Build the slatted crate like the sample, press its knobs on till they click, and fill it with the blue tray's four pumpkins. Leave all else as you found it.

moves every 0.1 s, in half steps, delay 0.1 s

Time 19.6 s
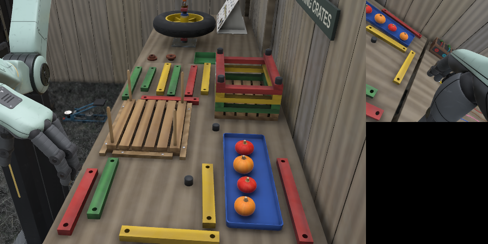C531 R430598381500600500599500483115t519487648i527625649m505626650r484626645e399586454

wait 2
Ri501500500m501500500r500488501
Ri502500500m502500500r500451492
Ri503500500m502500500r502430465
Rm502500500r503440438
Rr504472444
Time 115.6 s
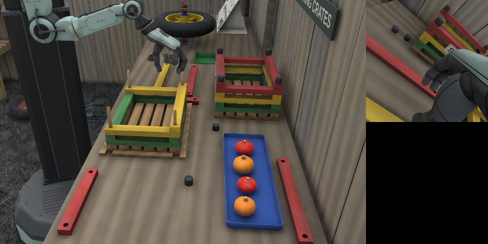C531 R482635583500600496599500490057t519519648i531594650m508595649r486548579e367594581

R465534574
R471530561504500501500
R480522544504500501500
R488514529504500501500
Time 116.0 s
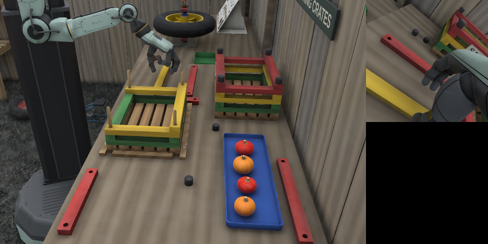C531 R475641597500600499599500489057t519518648i531594650m508595649r486548579e361594581

R494508513
R497502504
hold
hold
R500520498t500502500i500498500m500499500
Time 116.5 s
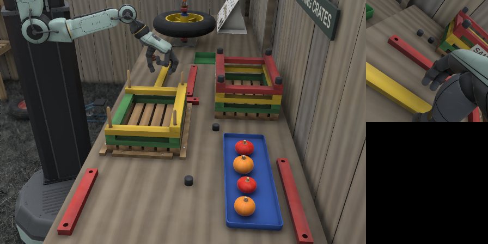C531 R474642599500600500599500489057t519518648i531594650m508595649r486548579e360594581

R500540498500502498500t500505500i500495500m500495500
R500544500t500508500i500492500m500492500
R500536500t500511500i500490500m500490500
R500520500t500510500i500489500m500489500
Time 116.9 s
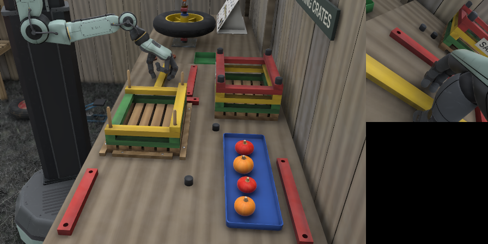C531 R475650599500600500599500488045t519524648i531587650m508589649r486548579e359594581

R500504500t500509500i500489500m500489500
Rt500509500i500495500m500494500
Rt500503500i499500500m500496500
Rt501505498i499496499m500498499
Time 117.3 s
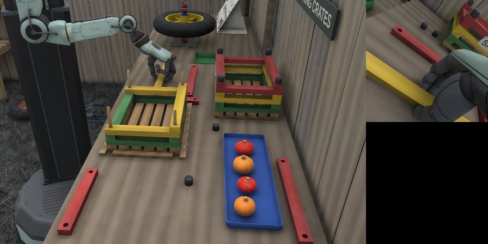C531 R474651599500600500599500488028t519532649i531579650m508578650r486548579e359594581

R500498498t502519494i498489497m500491496r500501497
R497484490t504532489i498482495m499485494r500500496
R495468479t504535487i498481494m499484493
R493456467t504535486i498481493m499483493r500500497
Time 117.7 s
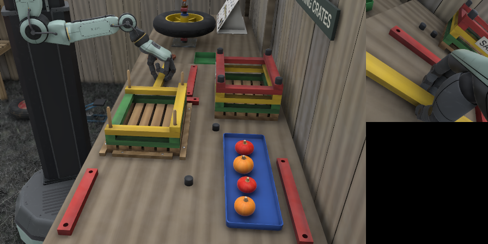C531 R474648596501600500599499488024t519534648i531576650m508577649r486548576e358594581

R490446458t504535487r500500497
R487438446t503533488i497482494m499484494r500500497
R487436438t503531489i497483494m499485494r500501497
R486438427t503528490i497485495m499487495r500501497
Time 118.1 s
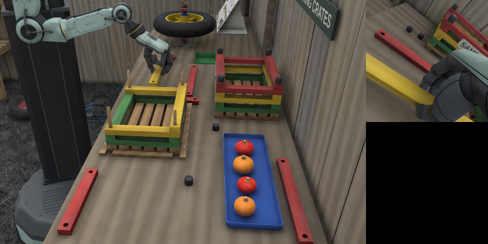C531 R471635585501600500599499488024t519534648i531576650m508577649r486549572e356594581

R483442419500498502500t503526491i498486495m499488495r500501497
R482446411t503525492i498487496r500501497
R483452403t503524493m500489496
R482460400r500501498
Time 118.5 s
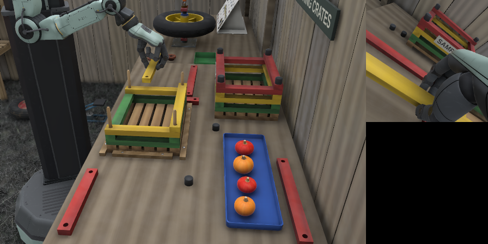C531 R467623566500600501599500489024t519533648i530577650m508577649r486550568e357594582

R480464398500498500500t503523493r500501499
R478470396r500501499
R479474394
R476478396498500502500
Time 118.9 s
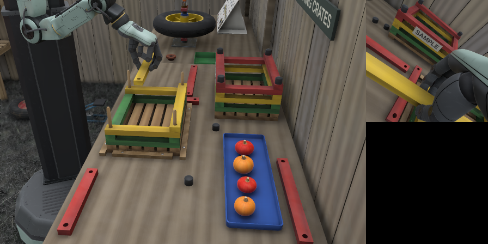C531 R463617546501600501600499491024t519533648i530576650m508577649r486551567e361594581

R476480396
R474484395498498502500
R472486395t502524493
R472488401
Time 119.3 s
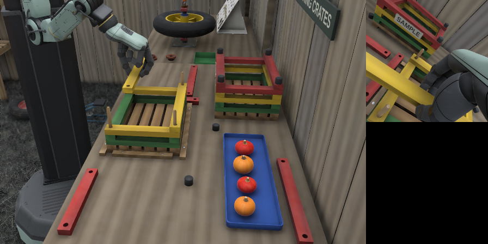C531 R456613520501600501600499492024t519533648i530576650m508577649r486551567e370593571

R473488407
R475490420
R479494432
R487496452
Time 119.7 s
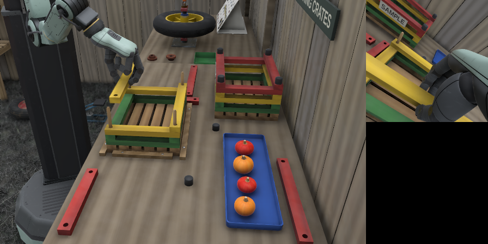C531 R451611504500600501600500492024t519533648i530576650m508577649r486551567e374592564

R490498468
R496498485
hold
hold
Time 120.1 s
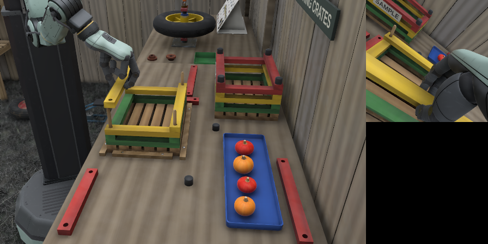C531 R450611498500600500600500492024t519533648i530576650m508577649r486551567e375591559

hold
hold
hold
R490506513502500500500
R483512522
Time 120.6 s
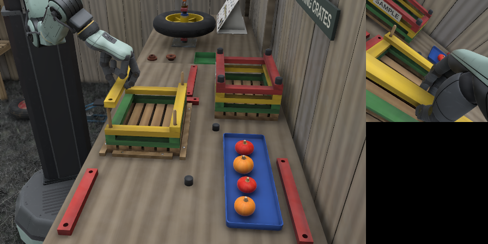C531 R450611498500600500600500492024t519533648i530576650m508577649r486551567e375591559

R485510522502502498500
R492506515
R495508505
R500508500
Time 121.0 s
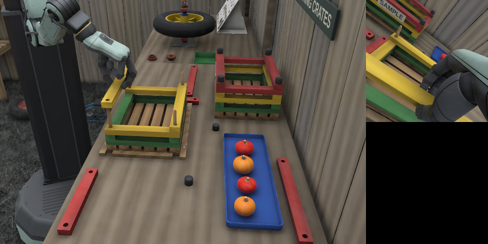C531 R447613502501600501600499491024t519533648i530576650m508577649r486552567e372592564

R500512500
R500518500
R500524502
R500532502
